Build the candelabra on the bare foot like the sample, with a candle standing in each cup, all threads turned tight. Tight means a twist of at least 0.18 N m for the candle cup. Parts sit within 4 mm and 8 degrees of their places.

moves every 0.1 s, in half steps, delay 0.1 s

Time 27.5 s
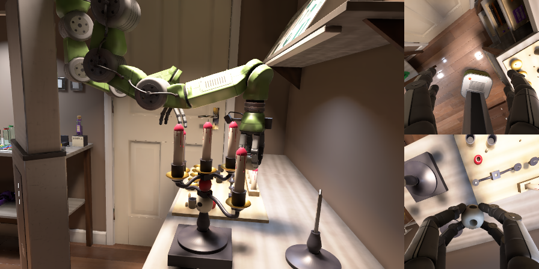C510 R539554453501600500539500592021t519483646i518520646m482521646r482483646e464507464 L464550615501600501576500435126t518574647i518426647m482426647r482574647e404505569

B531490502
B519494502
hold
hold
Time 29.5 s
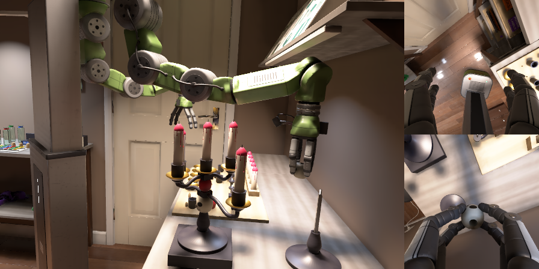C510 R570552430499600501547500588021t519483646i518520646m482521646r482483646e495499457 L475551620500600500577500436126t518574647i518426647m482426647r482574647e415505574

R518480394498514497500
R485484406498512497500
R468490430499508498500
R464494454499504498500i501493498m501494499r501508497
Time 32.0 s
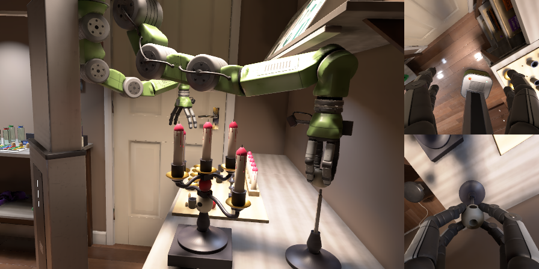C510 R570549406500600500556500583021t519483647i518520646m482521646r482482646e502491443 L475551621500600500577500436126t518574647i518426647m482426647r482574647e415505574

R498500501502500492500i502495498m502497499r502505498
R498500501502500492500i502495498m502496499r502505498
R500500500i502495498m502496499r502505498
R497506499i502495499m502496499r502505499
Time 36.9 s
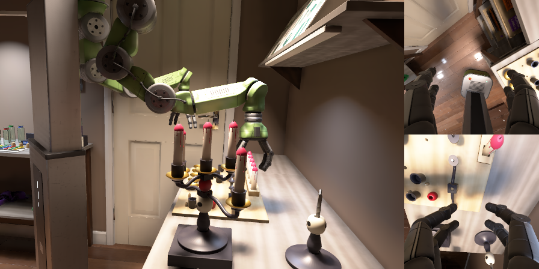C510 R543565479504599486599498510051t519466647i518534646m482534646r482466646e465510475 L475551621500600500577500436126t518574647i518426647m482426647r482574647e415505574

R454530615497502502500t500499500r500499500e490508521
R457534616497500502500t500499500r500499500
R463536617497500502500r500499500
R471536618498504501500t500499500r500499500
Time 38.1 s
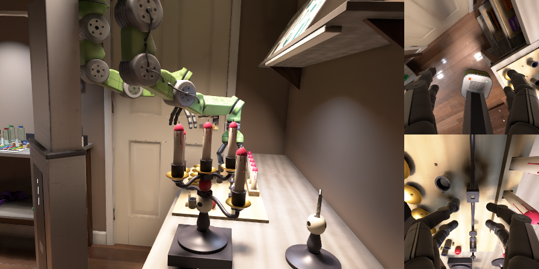C510 R533582539498598478600500492055t519464646i518535646m482535646r482465646e477507500 L475551621500600500577500436126t518574647i518426647m482426647r482574647e415505574

hold
hold
hold
hold
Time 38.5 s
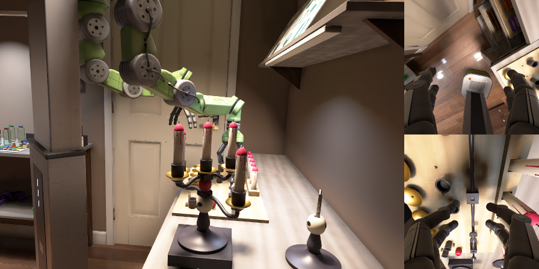C510 R533582539498598480600500491055t519464646i518535646m482535646r482465646e478507501 L475551621500600500577500436126t518574647i518426647m482426647r482574647e415505574

R500500500
R502500499
R501500497
hold
hold
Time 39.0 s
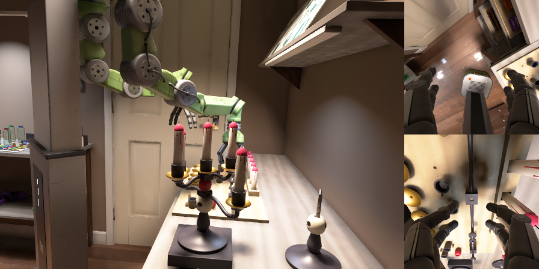C510 R534582539498598480600500491055t519464646i518535646m482535646r482465646e478507501 L475551621500600500577500436126t518574647i518426647m482426647r482574647e415505574

hold
hold
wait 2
R499518498t500505500i500496500m500495500r500505500
R501538497498500501500t500508500i500493500m500493500r500508500
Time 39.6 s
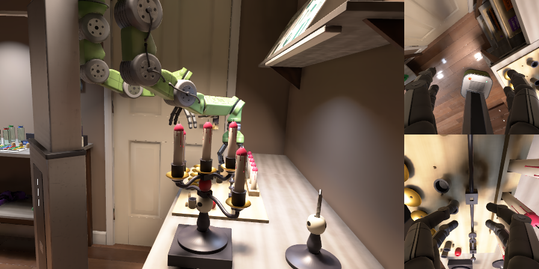C510 R534582539499598480600500491055t519464646i518535646m482535646r482465646e478507501 L475551621500600500577500436126t518574647i518426647m482426647r482574647e415505574

R501546497t500512500i500489500m500488500r500512500
R500538500t500512500i500489500m500488500r500512500
R499522498t500512500i500489500m500489500r500512500
Rt500505500i500489500m500490500r500510500
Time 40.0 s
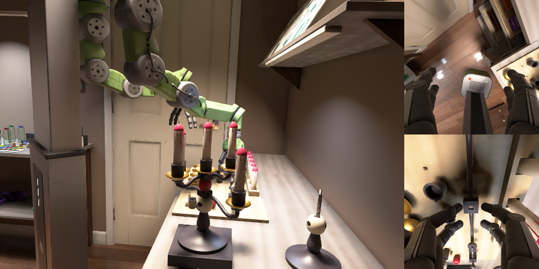C510 R534591539498598478600501491030t519478647i518524646m482523646r482477647e480508502 L475551621500600500577500436126t518574647i518426647m482426647r482574647e415505574

Rt500499500i500496500m500496500r500505500
Rt500502499i500499500r500501500
R497500499t500508498i500493498m500495498r500506498
Rt500514496i500485495m500487495r500513495
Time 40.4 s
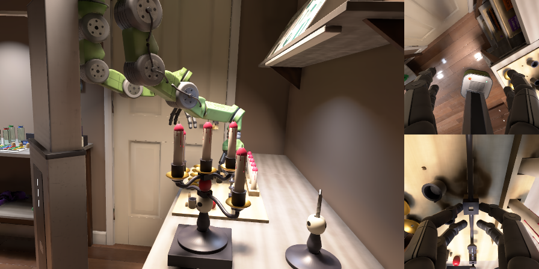C510 R534591539498598479600500491026t519479647i518520647m482517646r482483647e480508502 L475551621500600500577500436126t518574647i518426647m482426647r482574647e415505574

Rt500516494i500479491m500482492r500518492
Rm500487494
Rt500516494i500478491m500491496r500509496
R499498498m500492497
R499494498
R499476498
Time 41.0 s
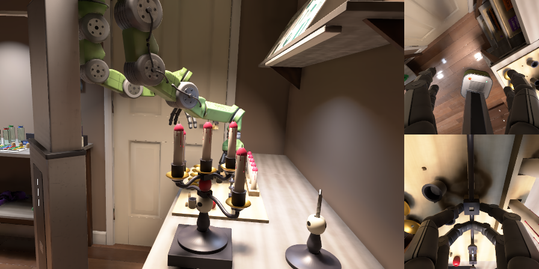C510 R534591539498598479600500491022t519481647i518520646m482506642r482495642e480508502 L475551621500600500577500436126t518574647i518426647m482426647r482574647e415505574

R499454498
R499434498
R499428498
R497436499e498486497
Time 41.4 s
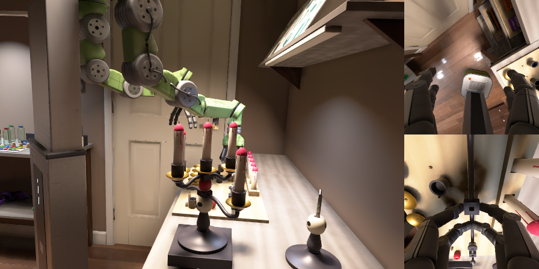C510 R534584539498598479600500491022t519481647i518520646m482506642r482495642e478507501 L475551621500600500577500436126t518574647i518426647m482426647r482574647e415505574

R497454499e500490500
R499474498e503494501
hold
hold
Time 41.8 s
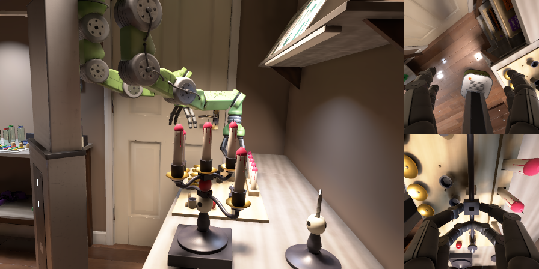C510 R534574539498598479600500491022t519482647i518520646m482506642r482495642e478505500 L475551621500600500577500436126t518574647i518426647m482426647r482574647e415505574

hold
hold
R497496499
B497498500
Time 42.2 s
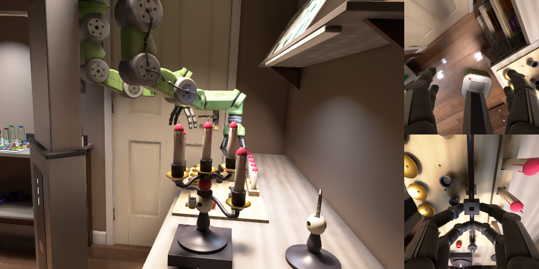C510 R534574538498598479600500491022t519482647i518520646m482506642r482495642e478505501 L475551621500600500577500436126t518574647i518426647m482426647r482574647e415505574

B488494500
B475487500
B462481500
B451476501
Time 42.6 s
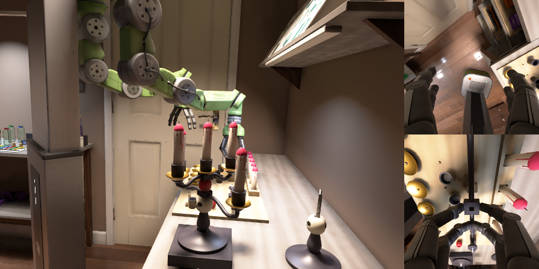C510 R533575537498598478600500491022t519482647i518520646m482506642r482495642e476504496 L474552619500600500577500436126t518574647i518426647m482426647r482574647e413505569

B445473501
B443472501
B446473500
R504502507 B452476500
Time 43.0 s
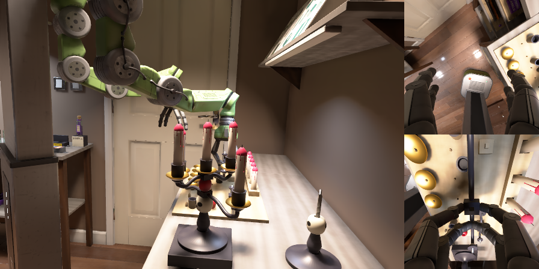C510 R522574511498598479600500492022t519482647i518520646m482506642r482495642e466505474 L463550593500600500577500436126t518574647i518426647m482426647r482574647e403505547

R503502508500500500500 B461481500
B473487501
B487494500
hold
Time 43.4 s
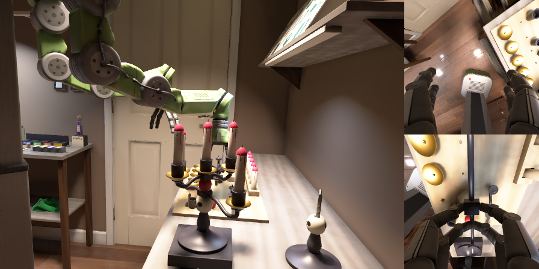C510 R516574495498598479600500492022t519482647i518520646m482506642r482495642e459505457 L456551578500600501577500436126t518574647i518426647m482426647r482574647e397505531

R500500507
hold
hold
hold
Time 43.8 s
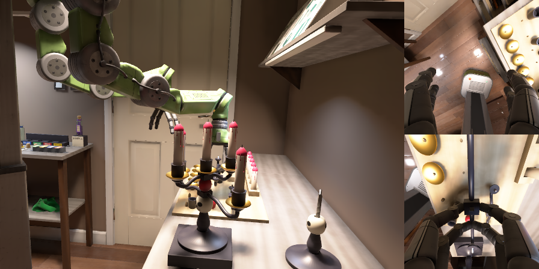C510 R515575495498598479600500492022t519482647i518520646m482506642r482495642e459504457 L456552577500600500577500436126t518574647i518426647m482426647r482574647e396505530

hold
hold
hold
hold
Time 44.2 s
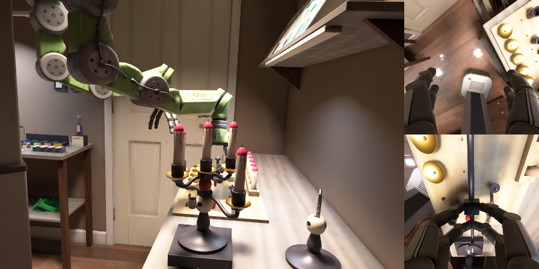C510 R515574494498598479600500492022t519482647i518520646m482506642r482495642e458505456 L455551576500600500577500436126t518574647i518426647m482426647r482574647e396505529

R505500487
R511500466500498500500
R521488435
R532472408502502499500
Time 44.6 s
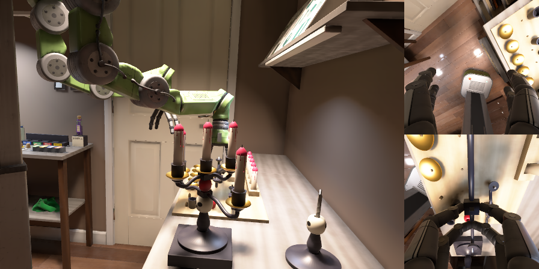C510 R516575493498598479600500492022t519482647i518520646m482506642r482495642e458505455 L456551577500600500577500436126t518574647i518426647m482426647r482574647e396505530

R539462389
R542458383500504500500 L498498497
R544456383
R546454382497504499500
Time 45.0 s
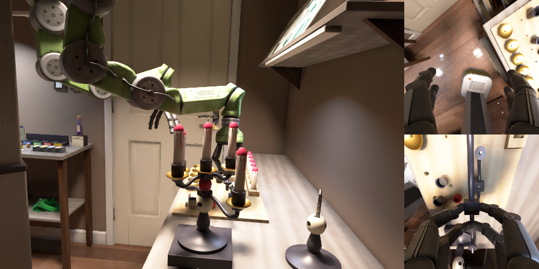C510 R524568471498598480600500491022t519482647i518520646m482506642r482495642e458505446 L455551576500600500577500436126t518574647i518426647m482426647r482574647e396505529

R546456382497504499500
R546458382e526494468
R545460381499502498500e532496469 Le503500501
R547460379499502498500e536490468
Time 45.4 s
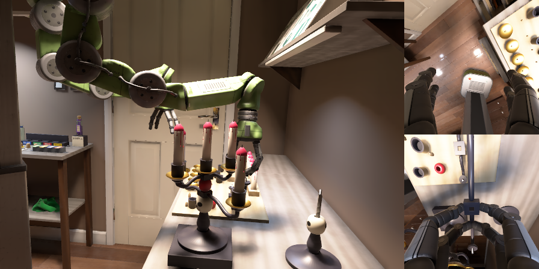C510 R534560447497598480599500488022t519482647i518520646m482506642r482495642e461503438 L456551577500600500577500436126t518574647i518426647m482426647r482574647e396505530

R549464380e544486465 Le501496502
R552472380
R561476387499502498500
R571478394499504498500
